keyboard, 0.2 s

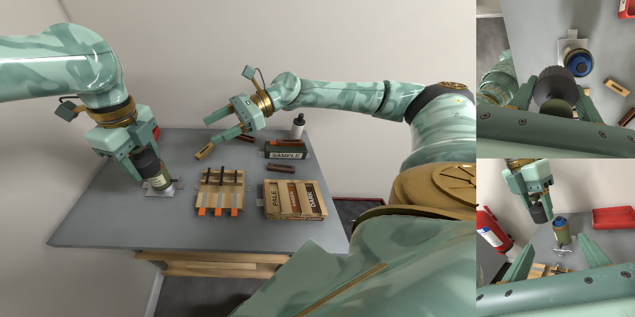R -65 269 350, -90 31 -32, -33 1 94, 73. L -209 295 257, 0 100 -1, 28 1 96, 59. Base. Head -37 47. Camera 450, 0 73 68, 100 0 0

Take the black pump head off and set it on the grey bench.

L> d13 f11 s27 e7 x10
